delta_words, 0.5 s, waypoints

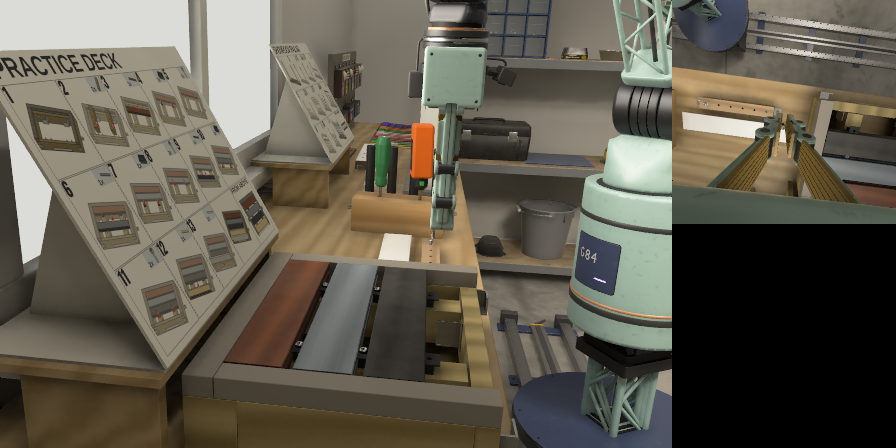R 166 247 921, 1 100 2, -15 2 -99, 8. Base. Camera 388, 1 28 96, 100 -3 0

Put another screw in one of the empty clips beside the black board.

R left 29 up 6 near 195 tipnear 1 close 7 B500500500
